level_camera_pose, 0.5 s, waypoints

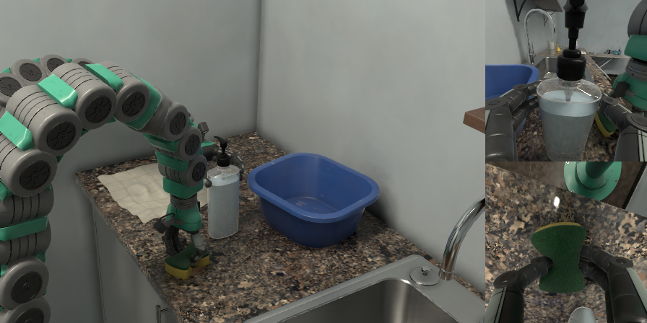R -110 884 1189, 0 100 -1, -77 1 64, 25, tips 0 -23 145, 12 19 146, -12 19 146. L -25 747 1331, 56 18 -81, -83 1 -56, 74, tips 0 49 146, 12 -42 146, -12 -42 146. Camera 1817, 1 47 88, 100 -3 0
R473721547500600499423501564025t500500500i500500500m500500500 L494687583556518419417501444074t500500500i500500500m500500500

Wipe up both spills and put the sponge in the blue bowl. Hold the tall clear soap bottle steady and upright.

R480719542499600500423499563011t500511496i500492497m500492497 L494687583556518419418501443059t500487499i500512499m500512499
